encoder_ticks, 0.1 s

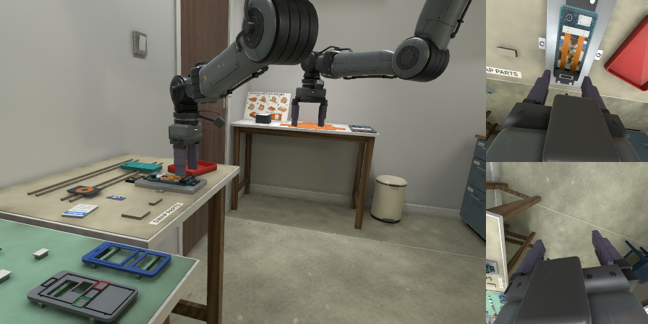R joints 8 -4 -12 89 -14 -98 27, 462 -120 165, 0 0 -100, 0 -100 0, 94. L joints -18 -8 15 99 18 -79 25, 290 321 55, 0 0 -100, 86 -51 0, 63. Torso joints 648. Base. Camera -489 376 268, 94 -26 -24, -25 -97 4
2135,2007,1906,3062,1888,938,2353,94,1841,1953,2214,3180,2253,1147,2337,63,648,0,0,2048

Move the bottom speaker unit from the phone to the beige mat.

2135,2007,1906,3062,1888,938,2353,94,1837,1956,2221,3173,2197,1155,2386,63,648,0,0,2048
